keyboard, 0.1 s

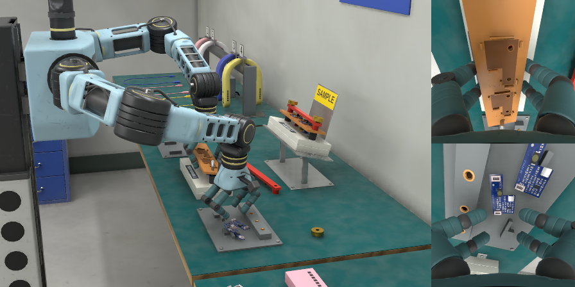R 33 611 1304, -6 99 8, -82 0 -58, 36, tips 19 -26 111, 19 26 110, -19 26 110, -19 -26 111. L -31 572 1576, -1 100 0, 97 1 23, 45, tips 19 31 130, 19 -30 130, -19 -31 130, -19 32 130. Base. Camera 1436, 0 31 95, 100 0 0

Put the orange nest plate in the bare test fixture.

L> z5 index 0 -1 0
